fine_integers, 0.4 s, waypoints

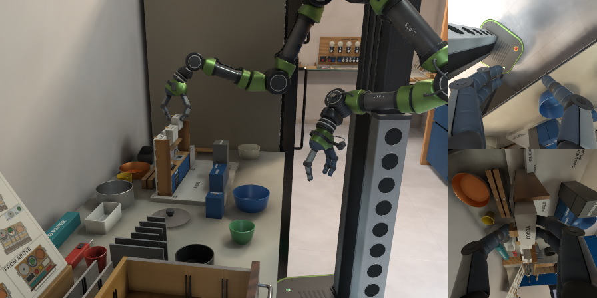R 643 -167 255, 6 29 -95, -97 25 2, 34, tips 0 -26 145, 12 26 146, -12 26 146. L 173 221 149, 0 0 -100, 87 49 0, 65, tips 0 42 145, 12 -40 146, -12 -41 147. Base. Camera 597 1382 640, -9 -94 -32, -100 10 0
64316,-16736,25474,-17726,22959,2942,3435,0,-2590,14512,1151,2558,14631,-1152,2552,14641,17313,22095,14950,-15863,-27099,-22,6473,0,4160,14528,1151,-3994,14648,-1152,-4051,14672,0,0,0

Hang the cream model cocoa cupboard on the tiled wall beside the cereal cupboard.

64598,-16859,24362,-17715,22952,2925,1931,0,-1009,14064,1151,1135,14233,-1152,1023,14179,17315,22096,14944,-15865,-27101,-13,6486,0,4186,14529,1152,-4005,14652,-1152,-4026,14619,-4,-9,-3
